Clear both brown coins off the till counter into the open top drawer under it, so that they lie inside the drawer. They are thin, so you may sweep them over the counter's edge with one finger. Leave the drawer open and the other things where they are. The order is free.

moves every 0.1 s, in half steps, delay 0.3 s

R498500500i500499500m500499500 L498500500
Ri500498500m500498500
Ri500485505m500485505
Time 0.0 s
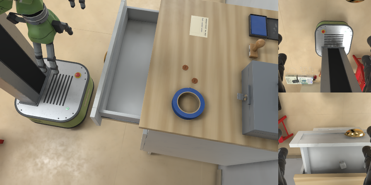C568 R438642342500600500516500599126t518426647i518573647m482573647r482426647e367607341 L452642407500600500483500401126t518574647i518426647m482426647r482574647e387607437

Ri500485504m500485504
Ri500485504m500485504
Ri500485503m500485503
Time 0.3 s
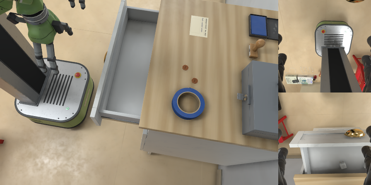C568 R438642342500600500516500599126t518426647i518572647m482572647r482426647e367607341 L452642407500600500483500401126t518574647i518426647m482426647r482574647e387607437

Ri500485502m500485502
Ri500485502m500485502
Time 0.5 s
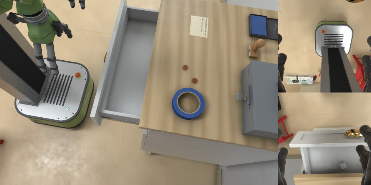C568 R438642342500600500516500599119t518426647i518561650m482561650r482426647e367607341 L452642407500600500483500401126t518574647i518426647m482426647r482574647e387607437

Ri500485501m500485501
Ri500485500m500485500
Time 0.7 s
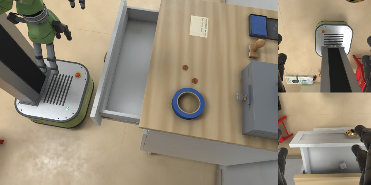C568 R438642342500600500516500599109t518426647i518551652m482551652r482426647e367607341 L452642407500600500483500401126t518574647i518426647m482426647r482574647e387607437

Ri500485499m500485499
Ri500485499m500485499
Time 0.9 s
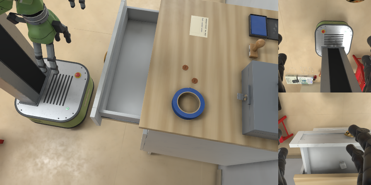C568 R438642342500600500516500599103t518426647i518544653m482544653r482426647e367607341 L452642407500600500483500401126t518574647i518426647m482426647r482574647e387607437

Ri500485498m500485498
Ri500485497m500485497
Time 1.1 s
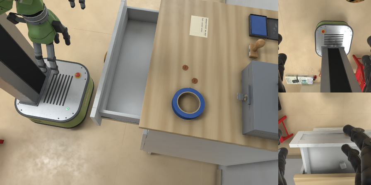C568 R438642342500600500516500599091t518426647i518533653m482533653r482426647e367607341 L452642407500600500483500401126t518574647i518426647m482426647r482574647e387607437

Ri500486497m500486497
Ri500486496m500486496
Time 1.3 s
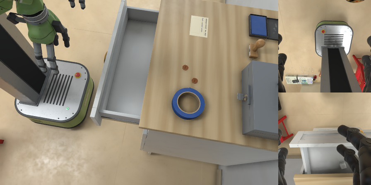C568 R438642342500600500516500599085t518426647i518527652m482527652r482426647e367607341 L452642407500600500483500401126t518574647i518426647m482426647r482574647e387607437

R496498502i500486495m500486495
Ri500486495m500486495
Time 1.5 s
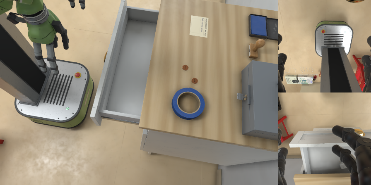C568 R438642342500600500516500599076t518426647i518518651m482518651r482426647e367607341 L452642407500600500483500401126t518574647i518426647m482426647r482574647e387607437

R498498500i500487494m500487494
Ri500487493m500487493
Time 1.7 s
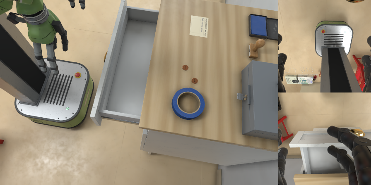C568 R438642342500600500516500599069t518426647i518510649m482510649r482426647e367607341 L452642407500600500483500401126t518574647i518426647m482426647r482574647e387607437

Ri500488493m500488493
R502500500498496498500i500490493m500490493
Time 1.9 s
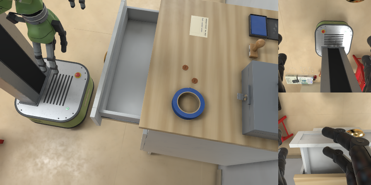C568 R438642342500600500516500599060t518426647i518502646m482502646r482426647e366607341 L452642406500600500483500401126t518574647i518426647m482426647r482574647e387607437

R520500502496482496500i500493494m500493494
R540500505492466492500i500495495m500495495
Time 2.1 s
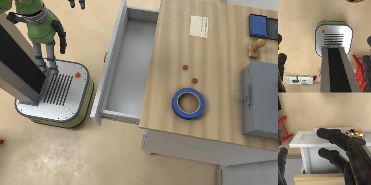C568 R438642342500600500516500599053t518426647i518494641m482494641r482426647e366607341 L452642406500600500483500401126t518574647i518426647m482426647r482574647e387607437

R554500505488456490500i500496496m500496496
R562502505486452490500i500497496m500497496
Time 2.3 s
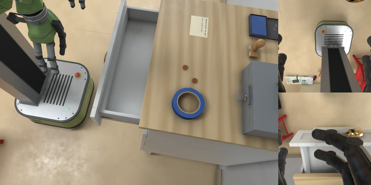C568 R439642342501600499513501599047t518426647i518488637m482488637r482426647e367607341 L452642406500600500483500401126t518574647i518426647m482426647r482574647e387607437

R564502507484452490500i500497496m500497496
R564504505484450490500i500498496m500498496
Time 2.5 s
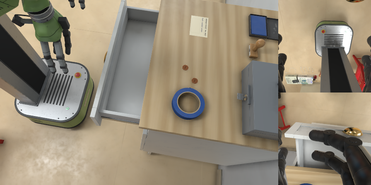C568 R445642342504600496498505600044t518426647i518486634m482486634r482426647e370608341 L452642406500600500483500401126t518574647i518426647m482426647r482574647e387607437

R564506505482450490500i500498496m500498496 L498498502
R564506505480452490500i500498496m500498496
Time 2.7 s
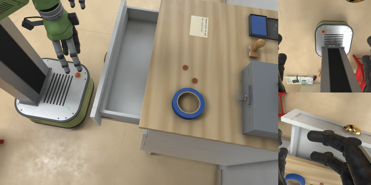C568 R452642343509599491480510598042t518426647i518484632m482484632r482426647e375609342 L452642406500600500483500401126t518574647i518426647m482426647r482574647e387607437

R562506505480452492500i500499496m500499496
R562508507478452494500i500499496m500499496
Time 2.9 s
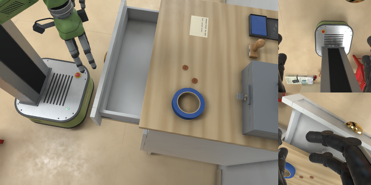C568 R460643343513598487462517591041t518426647i518482630m482482630r482426647e379610342 L452642407500600500483500401126t518574647i518426647m482426647r482574647e387607437

R564510505476452494500i500499496m500499496
R564512505476452494500i500498496m500498496
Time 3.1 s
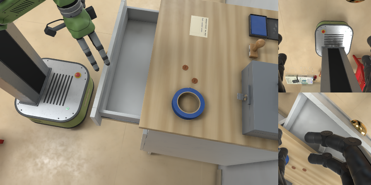C568 R467644344519597483447525581039t518426647i518481627m482481627r482426647e383611343 L452642407500600500483500401126t518574647i518426647m482426647r482574647e387607437

R564512505474454496500i500498496m500498496
R562512505474454498500i500499496m500499496
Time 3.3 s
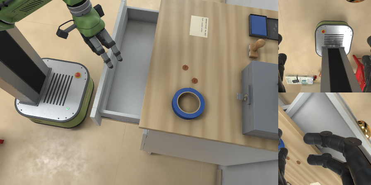C568 R476645344525594477431534564038t518426647i518480624m482480624r482426647e389612345 L452642407500600500483500401126t518574647i518426647m482426647r482574647e387607437

R562514505472454498500i500499496m500499496
R562516505470456498500i500499496m500499496
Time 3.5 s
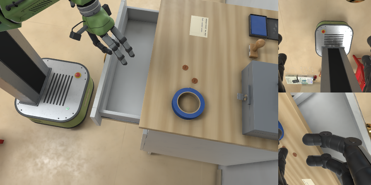C568 R482646345529592475423538552038t518426647i518479622m482479622r482426647e391613346 L452642407500600500483500401126t518574647i518426647m482426647r482574647e387607437

R560518505470456500500i500499496m500499496
R560520505470456502500i500499496m500499496
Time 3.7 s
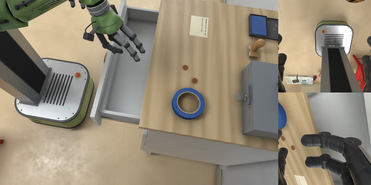C568 R491648345535589469414543528037t518426647i518478619m482478619r482426647e397613348 L452642407500600500483500401126t518574647i518426647m482426647r482574647e387607437

R560522503468458502500i500500496m500500496
R560524503466460504500i500500496m500500496
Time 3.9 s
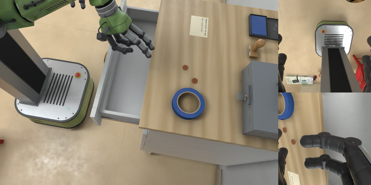C568 R496650346538586466412545514036t518426647i518478617m482478617r482426647e398613349 L452642407500600500483500401126t518574647i518426647m482426647r482574647e387607437

R558526505464460504500i500500496m500500496
R558528505464460504500i500500496m500500496
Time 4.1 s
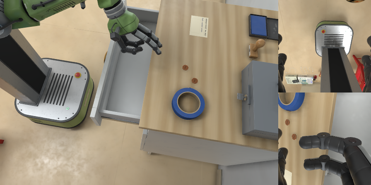C568 R505653346544582462410543489036t518426647i518477614m482477614r482426647e404613351 L452642407500600500483500401126t518574647i518426647m482426647r482574647e387607437

R556532503464462506500i500500496m500500496
R550534503466464508500i500500496m500500496
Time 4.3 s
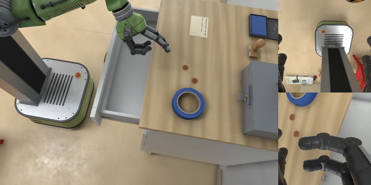C568 R511655346547578459412540475036t518426647i518478612m482478612r482426647e406613352 L452642407500600500483500401126t518574647i518426647m482426647r482574647e387607437

R538530502472470506500i500500496m500500496
R524522500478480502500i500500496m500500496
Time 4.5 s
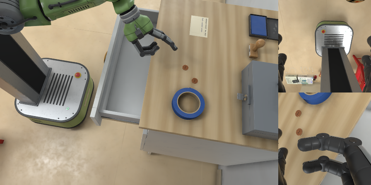C568 R517658347551574456416533458036t518426647i518477610m482477610r482426647e410613353 L452642407500600500483500401126t518574647i518426647m482426647r482574647e387607437

R510512498488490500500i500500496m500500496
R500502500i500500496m500500496
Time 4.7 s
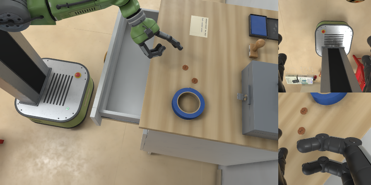C568 R523662347554570453421524444036t518426647i518477607m482477607r482426647e414612355 L452642407500600500483500401126t518574647i518426647m482426647r482574647e387607437

Ri500500496m500500496
Ri500501496m500501496
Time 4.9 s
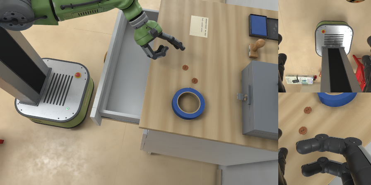C568 R526664348557567452424519437036t518426647i518477604m482477604r482426647e416612356 L452642407500600500483500401126t518574647i518426647m482426647r482574647e387607437

Ri500501496m500501496
Ri500501497m500501497
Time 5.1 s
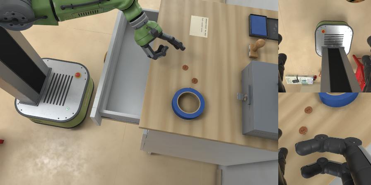C568 R525664348557567452425519437036t518426647i518477603m482477603r482426647e416612356 L452642407500600500483500401126t518574647i518426647m482426647r482574647e387606437

R498500498
Ri500500499m500500499
R498498498
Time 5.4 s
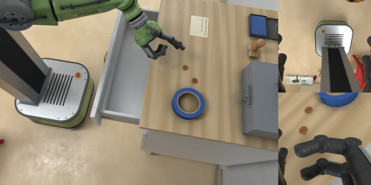C568 R525664348557567452425519437037t518426647i518478599m482478599r482426647e416612356 L452642407500600500483500401126t518574647i518426647m482426647r482574647e387606437

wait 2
R500500494
R514508474
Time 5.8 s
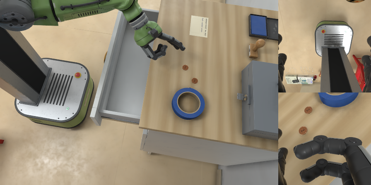C568 R526664347557567452425519437037t518426647i518478598m482478598r482426647e416612356 L452642407500600500483500401126t518574647i518426647m482426647r482574647e387606437

R531518454
R537526446
R533532448
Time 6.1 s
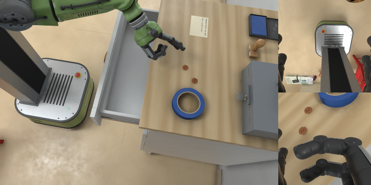C568 R526665346557567452425519437037t518426647i518478598m482478598r482426647e418612355 L452642407500600500483500401126t518574647i518426647m482426647r482574647e387606437

R522536464
R510534480
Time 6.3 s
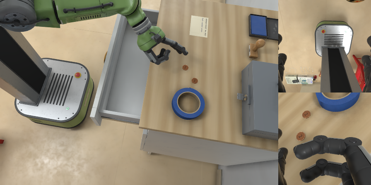C568 R530667341557567452424519437037t518426647i518478598m482478598r482426647e422610353 L452642407500600500483500401126t518574647i518426647m482426647r482574647e387607437

R500528492
R494522498
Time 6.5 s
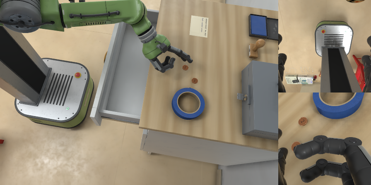C568 R533670336557567452424519437037t518426647i518478598m482478598r482426647e424610352 L452642407500600500483500401126t518574647i518426647m482426647r482574647e387607437

R484510500
R468506498
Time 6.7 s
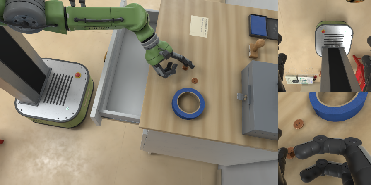C568 R535675334557567452424519437037t518426647i518478598m482478598r482426647e427609352 L452642407500600500483500401126t518574647i518426647m482426647r482574647e387607437

R450506495
R436504493
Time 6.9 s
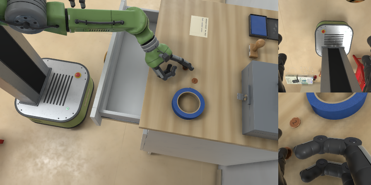C568 R535677334557566452425520437037t518426647i518478598m482478598r482425646e426611351 L452642407500600500483500401126t518574647i518426647m482426647r482574647e387606437

R420504491
R412502491
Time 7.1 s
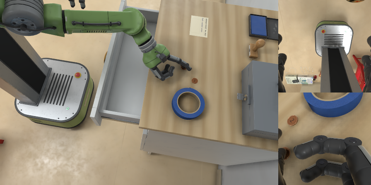C568 R532677334557566452425520437037t518426647i518478598m482478598r482423645e423612351 L452642407500600500483500401126t518574647i518426647m482426647r482574647e387606437

R408502491
R410502491
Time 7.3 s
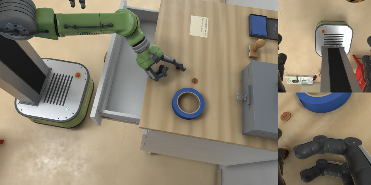C568 R526677333558566453425520437037t518426647i518478598m482478598r482422645e416616350 L452642407500600500483500401126t518574647i518426647m482426647r482574647e387606437

R422500491
R432500493
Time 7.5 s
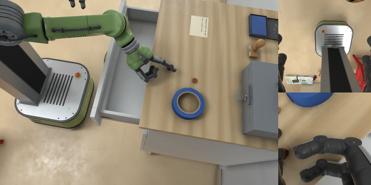C568 R517677332558567453425520437037t518426647i518478598m482478598r482422645e406620348 L452642407500600500483500401126t518574647i518426647m482426647r482574647e387606437

R440500493
R448500495
